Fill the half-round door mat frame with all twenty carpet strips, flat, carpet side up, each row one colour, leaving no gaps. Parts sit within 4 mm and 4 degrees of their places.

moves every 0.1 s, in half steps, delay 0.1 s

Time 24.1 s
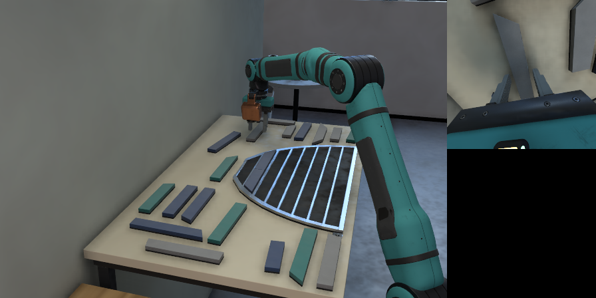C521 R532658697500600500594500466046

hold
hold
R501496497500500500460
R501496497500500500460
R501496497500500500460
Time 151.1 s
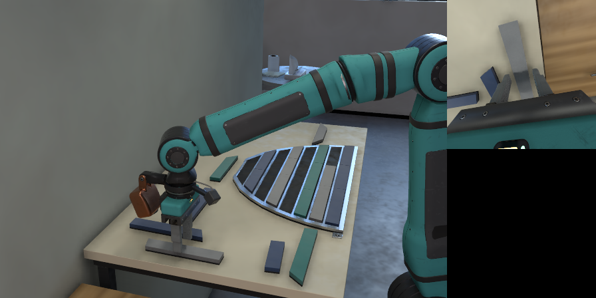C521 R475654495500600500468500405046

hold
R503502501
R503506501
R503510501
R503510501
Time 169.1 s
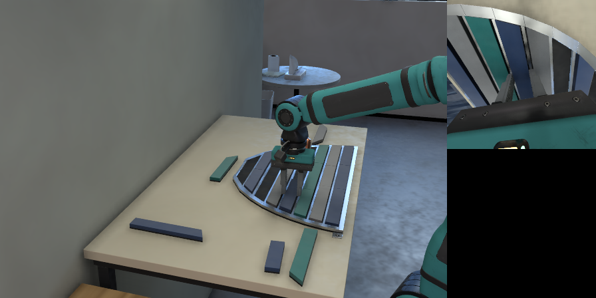C521 R546656561501600500405501531032

hold
hold
hold
R502500499500500500514
R502500499500500500507
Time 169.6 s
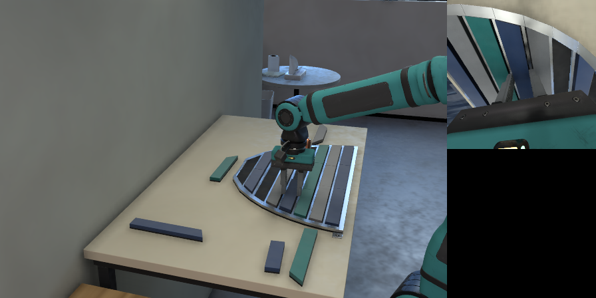C521 R546656561501600500405501531032

hold
hold
R502492499
R502478499
R499464490500500500507
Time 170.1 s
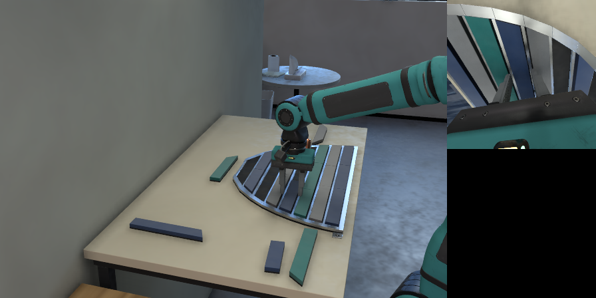C521 R546655561501600500405501531039

R496456474500498500500
R486458446
R479466410500496500500
R471476383500496500500
R469484367500496500500
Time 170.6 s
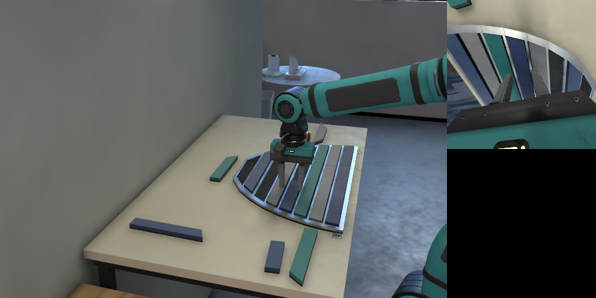C521 R543647550501600501404501530039

R467490364498496501500
R465494362498494501500
R466498362496494501500
R467502362497494503500
R467510364497496503500
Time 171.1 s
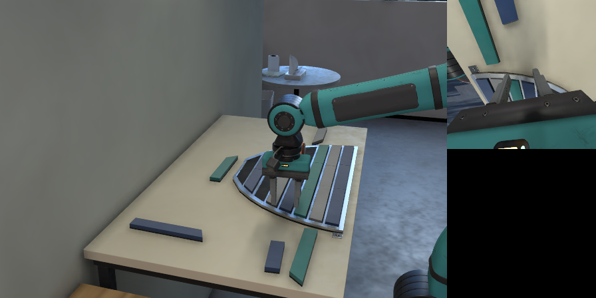C521 R535646520501600501403501526046

R467518366497496503500
R469528380498496501500
R474536399498496500500
R484534426
R490528451496498501500
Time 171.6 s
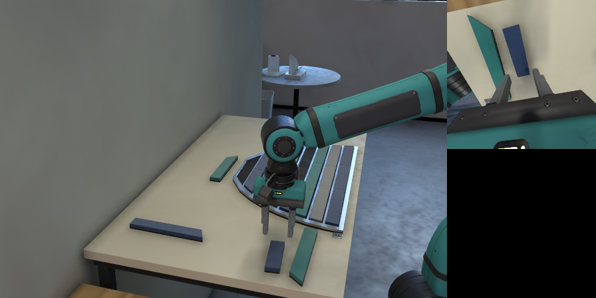C521 R528651494500600502403500523046

R496516474
hold
hold
hold
hold
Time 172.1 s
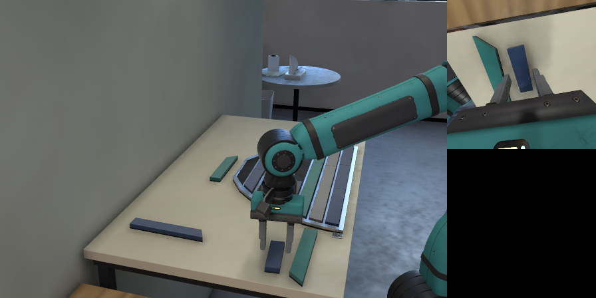C521 R527654489500600500403500522046

hold
hold
hold
R500502500
R500506500
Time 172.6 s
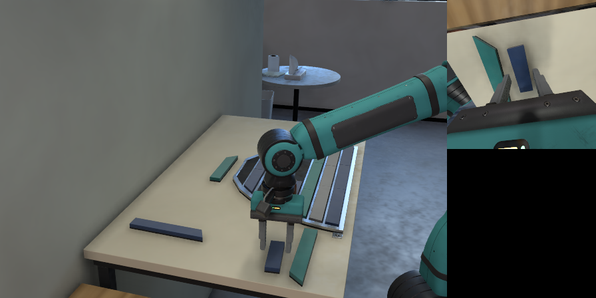C521 R527654489500600500403500522046

R500510500
R502512500
R502512500
R502510500
R502506500
